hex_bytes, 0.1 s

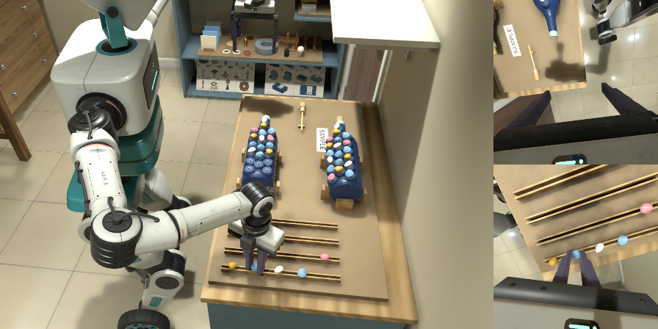R 21 933 594, 0 100 0, 85 0 -53, 22. L 26 735 1360, 0 100 0, -99 0 11, 128. Base. Camera 988, 0 69 72, 100 0 0

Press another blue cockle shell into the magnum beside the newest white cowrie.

8217EC7398007FE81DFF9800800800800800800000800800800
